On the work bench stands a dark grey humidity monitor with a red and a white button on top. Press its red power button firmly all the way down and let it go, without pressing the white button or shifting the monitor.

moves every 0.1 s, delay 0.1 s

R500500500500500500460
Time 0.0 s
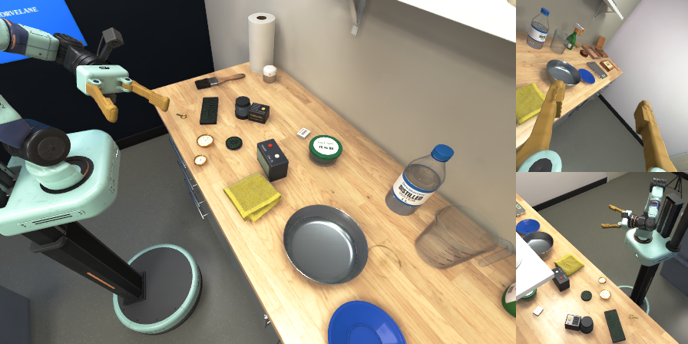C551 R443576344579520441452460422100e379540337

R505504503501499501460
R513510508503497503460
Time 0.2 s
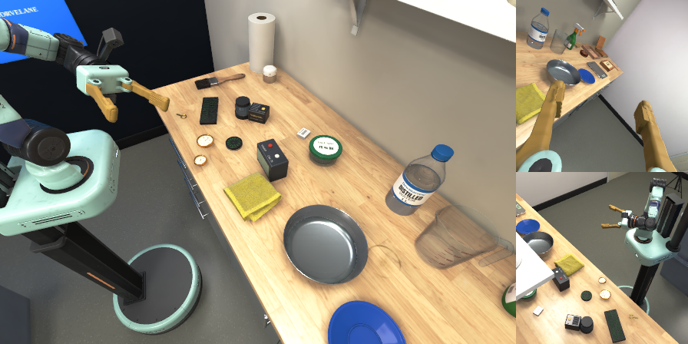C551 R444576344579520442452460422100e379540337

R524518515506494506500
R532525522509491509500
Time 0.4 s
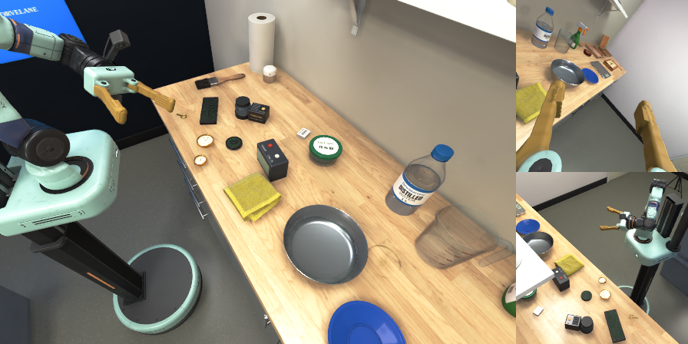C551 R447578346579524444455461420100e380540339

R537530525511488510460
R539533526512487511460
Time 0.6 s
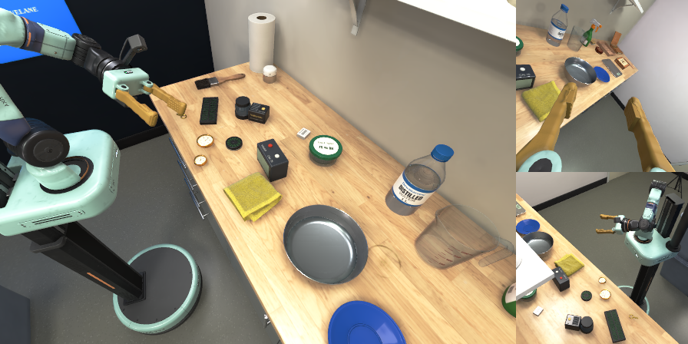C551 R455584351581533451463464414060e382540343

R539534526512488511460
R539535527512488511460
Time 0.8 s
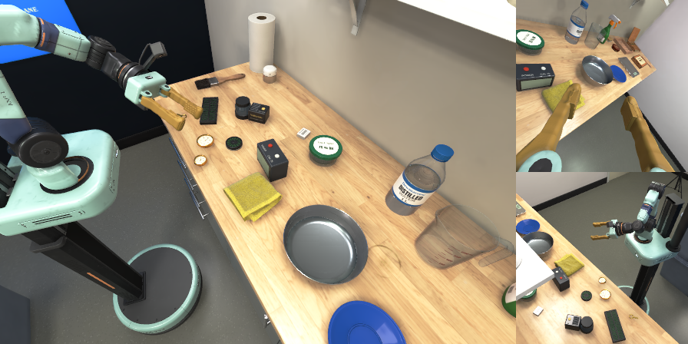C551 R463591357582543461473469409056e385540346

R538536526512487511460
R538537525512487511480
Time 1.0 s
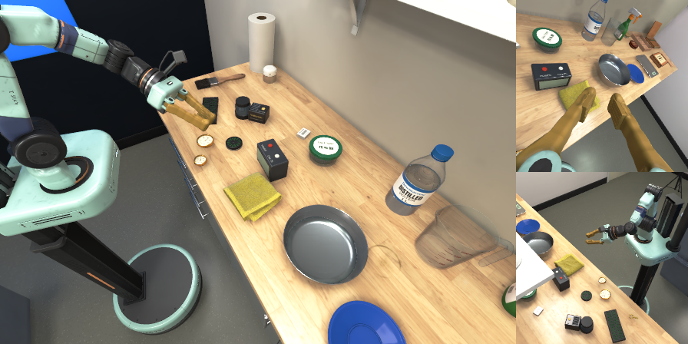C551 R471599362580552471482475405009e390541350

R537538525512487511500
R536538524512488510500
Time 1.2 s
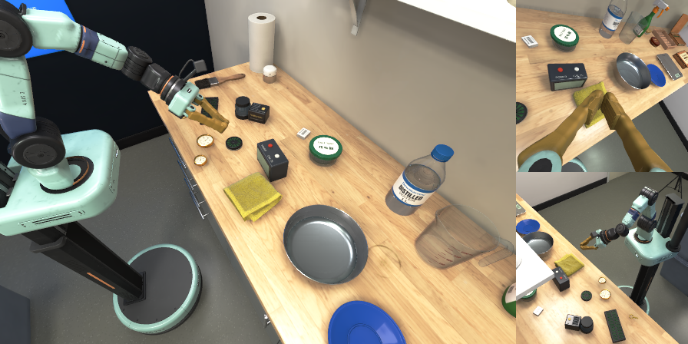C551 R479607367578560482492482402000e396543353

R532536522511489510500
R528532520510489509500
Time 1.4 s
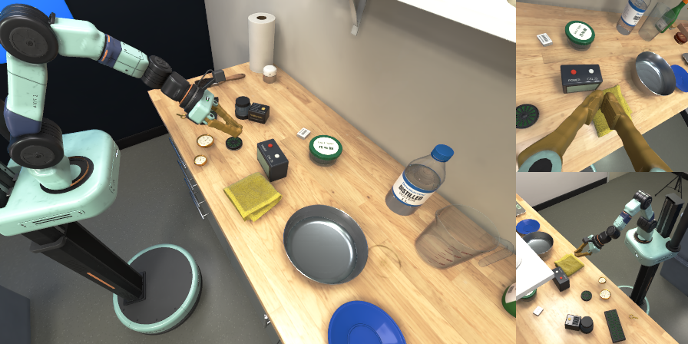C551 R487615372574567493501489401000e404546355

R522524515508491506500
R514514509505495503500
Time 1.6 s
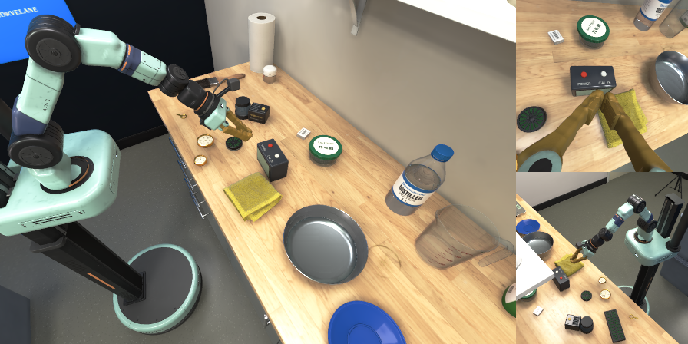C551 R492622376569572503508496400000e411551356

R507506504503497502500
hold
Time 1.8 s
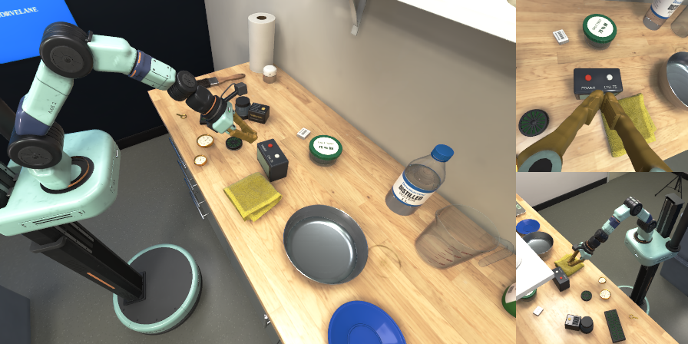C551 R495624377568573507511499401000e415553356

hold
hold
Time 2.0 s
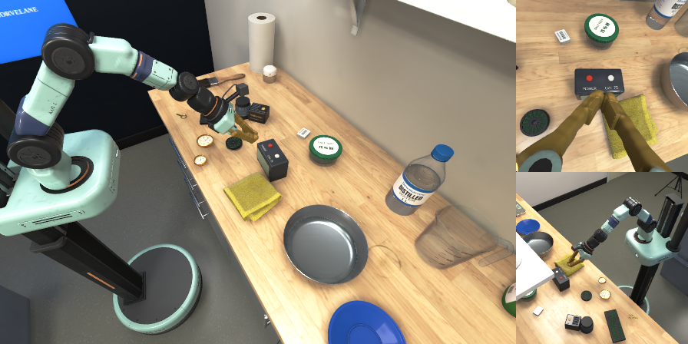C551 R495624377567574508512500401000e416554356

R501500501
R507503505
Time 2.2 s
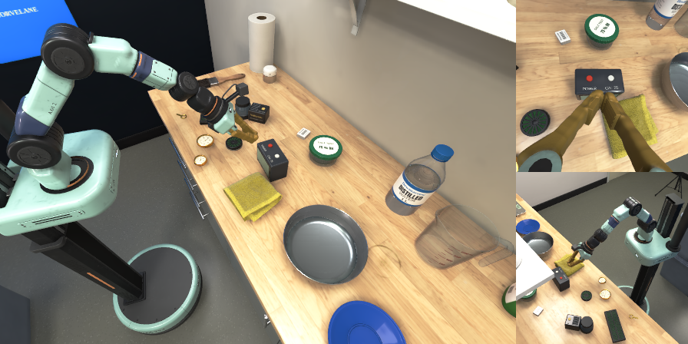C551 R495624377567573508512500401000e416554356

R513506509
R519509513
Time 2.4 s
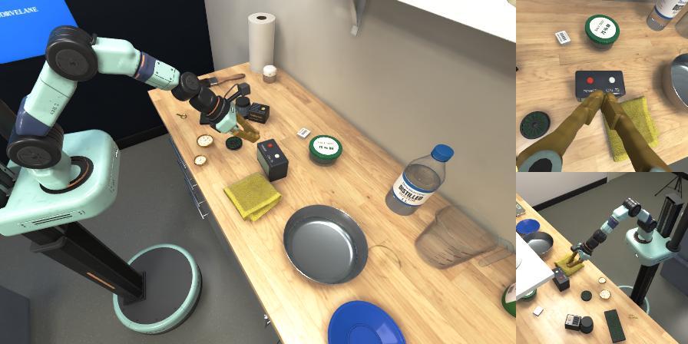C551 R497625379567573508512500401000e416555357

R523511515
R522513515
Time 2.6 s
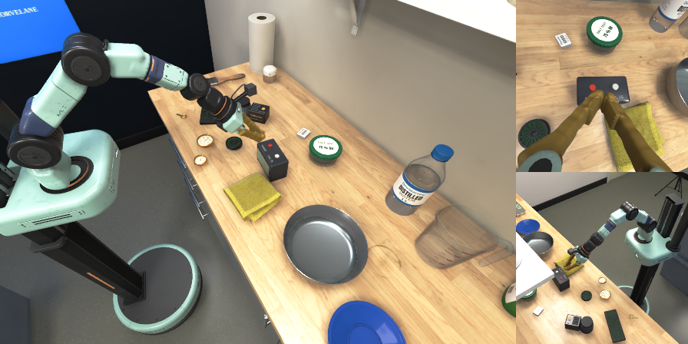C551 R501627382567574508512500401000e419559358

R519514513
R514514509
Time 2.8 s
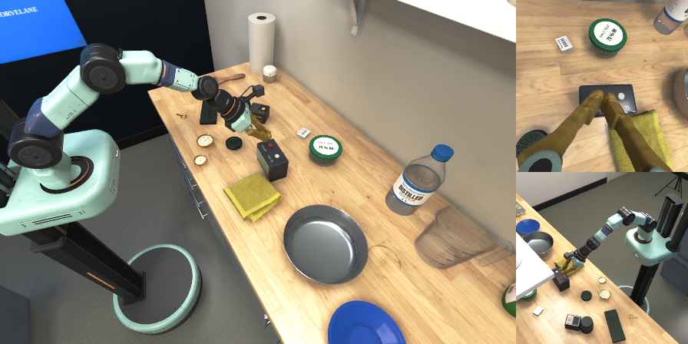C551 R506630385567574508512500401000e423564361

R509515505
R504513502
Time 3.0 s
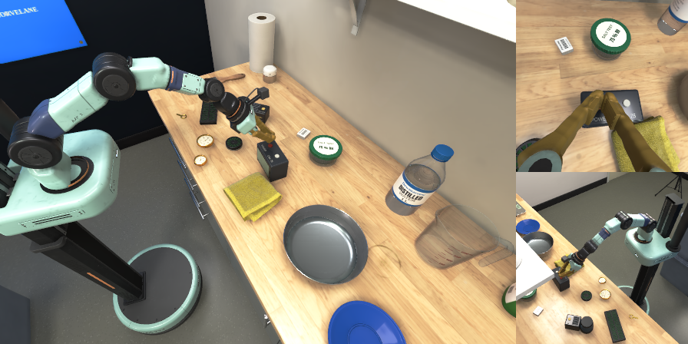C551 R508634387567574508512500401000e426569362

R501510501
R500509500
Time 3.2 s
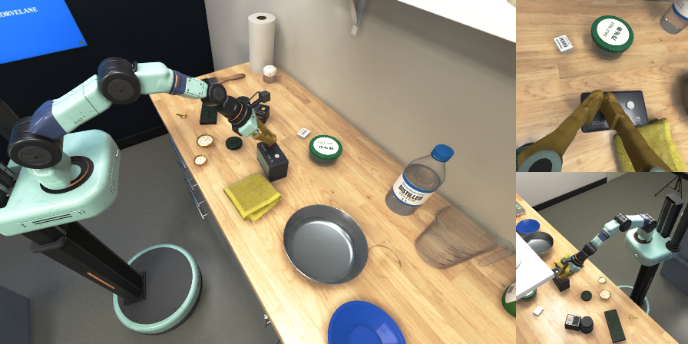C551 R509636387567574508512500401000e427572363

R500508500
R500507500
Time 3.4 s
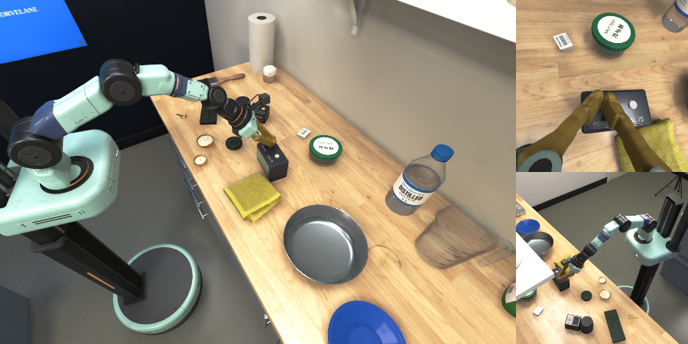C551 R509638387567573508512500401000e427573363

R500507500
R500508499
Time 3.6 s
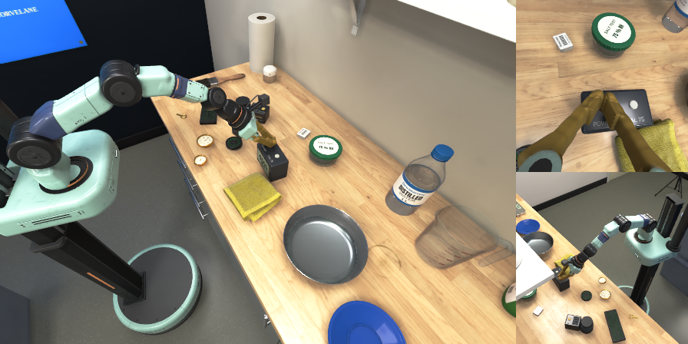C551 R509638387568573509512500401000e428573363

hold
hold
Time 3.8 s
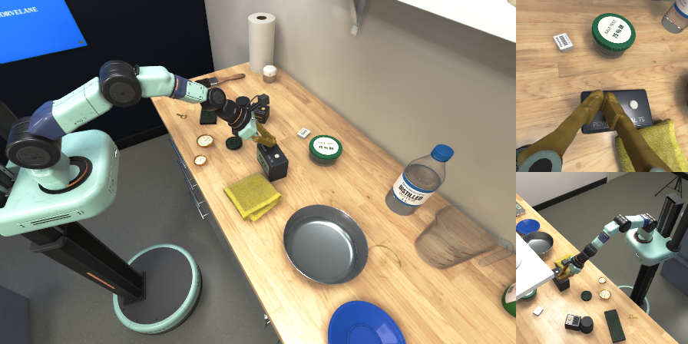C551 R509638387568573509513500401000e428573363

hold
R501504500
R501500500
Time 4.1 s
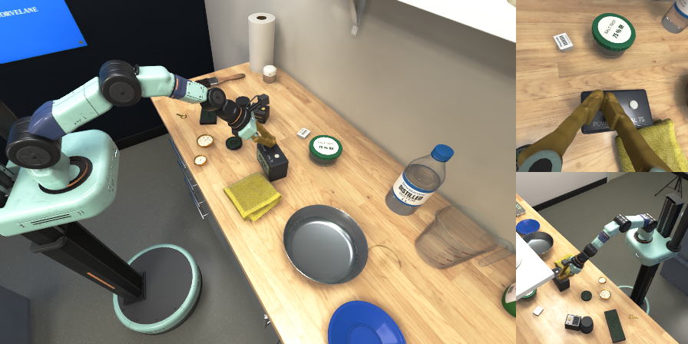C551 R509638387568573509513500401000e428573363

R501494500
R500486500500500500540
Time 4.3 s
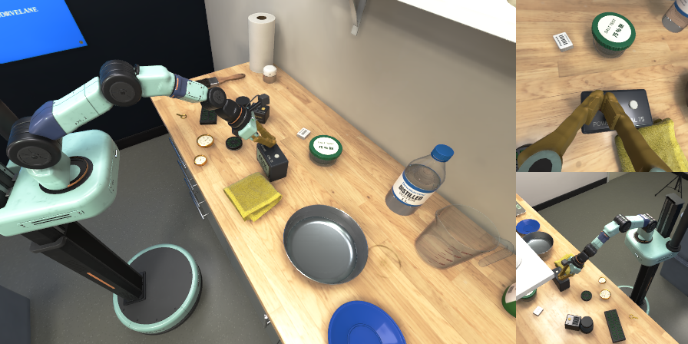C551 R509638387568573508512500401000e427573363

R492477498500500500540
R482472497500500500540
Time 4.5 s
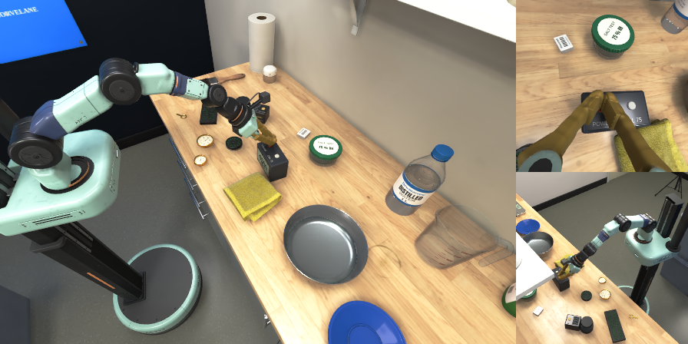C551 R509636387567573508512500401000e427571363

R471471496500500500540
R463473496500501500540
